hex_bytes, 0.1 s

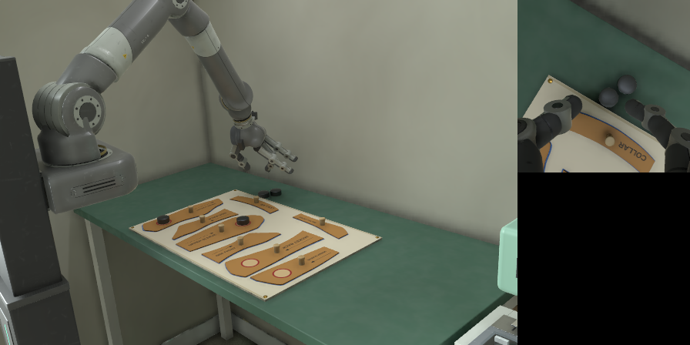R -52 553 1777, 15 91 38, 93 0 -36, 51, tips 0 -38 176, 30 122 159, 0 36 178, -30 125 157. Base. Camera 660, -3 31 95, 100 8 0

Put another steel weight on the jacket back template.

8B77BC8528017D77FEA91800800800800800800800800800800800800800800800
